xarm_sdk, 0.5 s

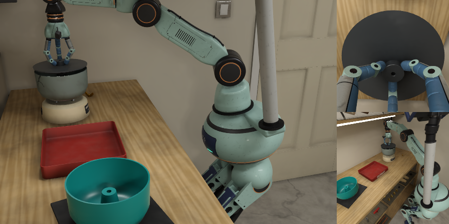R 587 -187 230, 1 1 -100, 89 -46 0, 33, tips 0 -23 146, 21 13 146, -22 13 146. Base. Camera 568 1246 585, -26 -89 -38, -96 28 0
arm.set_servo_cartesian([587.3, -187.0, 229.8, 179.9, -0.7, 62.7])
arm.set_gripper_position(200)
arm.move_thumb(0.0, -23.5, 146.2)
arm.move_index(21.4, 12.9, 146.2)
arm.move_middle(-22.5, 12.6, 145.7)
base.move(0.0, 0.0, 0.0)

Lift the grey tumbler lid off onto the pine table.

arm.set_servo_cartesian([584.3, -193.3, 247.9, 180.5, -13.6, 62.6])
arm.set_gripper_position(108)
arm.move_thumb(0.0, -1.5, 135.2)
arm.move_index(-7.7, -5.1, 128.2)
arm.move_middle(5.6, -2.4, 128.7)
base.move(0.2, -0.2, 0.0)
